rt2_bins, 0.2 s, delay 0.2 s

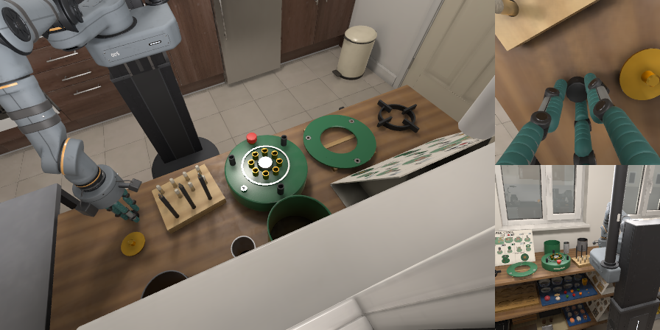R 571 -150 22, 1 0 -100, 91 40 1, 28. Base. Camera 1011 122 687, -56 15 -82, 38 92 -9

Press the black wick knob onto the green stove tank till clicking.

0 126 145 157 128 128 141 210 128 128 128
